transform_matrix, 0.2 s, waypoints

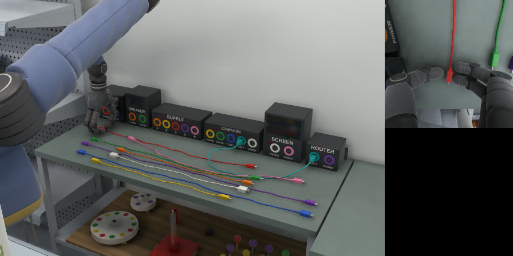R 691 240 1, 0 1 -100, -99 -13 0, 22, tips 0 -23 158, 15 21 159, -15 21 159. Base. Camera -396 -1181 824, 68 60 -42, 65 -76 -2
matrix: 0.130 -0.992 0.004 0.691 -0.992 -0.130 0.005 0.240 -0.005 -0.004 -1.000 0.001; gripper: 0.022; thumb: 0.000 -0.023 0.158; index: 0.015 0.021 0.159; middle: -0.015 0.021 0.159
base: 0.000 0.000 0.000

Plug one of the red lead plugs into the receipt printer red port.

matrix: 0.129 -0.992 0.005 0.691 -0.992 -0.129 0.006 0.240 -0.005 -0.006 -1.000 0.003; gripper: 0.023; thumb: 0.000 -0.023 0.159; index: 0.015 0.022 0.160; middle: -0.015 0.022 0.160
base: 0.000 0.000 0.001
